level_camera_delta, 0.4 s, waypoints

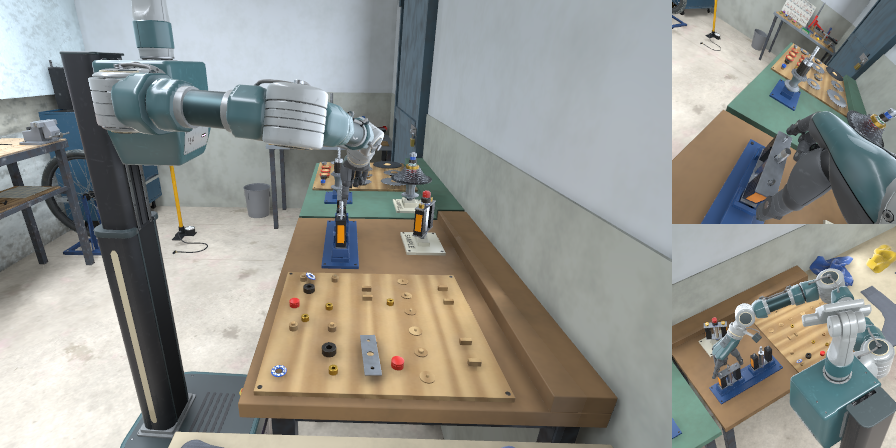R 26 334 1023, -15 99 8, 3 -7 100, 71, tips 16 -12 123, 15 104 124, 6 44 74, -10 40 66, -21 39 60. Base. Camera 440, 0 38 92, 100 -1 0

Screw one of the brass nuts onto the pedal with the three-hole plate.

R500439500500500500501t500500500i500502500m500500500r500500499l500500500 B500500500
